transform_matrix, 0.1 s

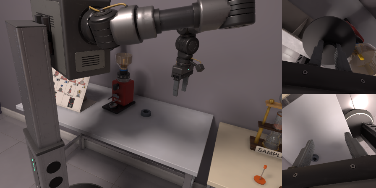R 401 -330 348, 0 0 -100, -98 -17 0, 67. L 438 372 413, 1 0 -100, 75 -66 1, 25. Base. Camera -289 -832 703, 61 67 -42, 76 -65 6
right matrix: 0.174 -0.985 0.001 0.401 -0.985 -0.174 -0.002 -0.330 0.002 -0.001 -1.000 0.348; gripper: 0.067
left matrix: 0.659 0.752 0.009 0.438 0.752 -0.659 0.000 0.372 0.006 0.007 -1.000 0.413; gripper: 0.025
base: 0.000 0.000 0.000

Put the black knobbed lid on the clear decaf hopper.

right matrix: 0.174 -0.985 0.001 0.401 -0.985 -0.174 -0.001 -0.330 0.001 -0.001 -1.000 0.347
left matrix: 0.740 0.673 0.003 0.447 0.673 -0.740 -0.007 0.324 -0.003 0.007 -1.000 0.426; gripper: 0.001
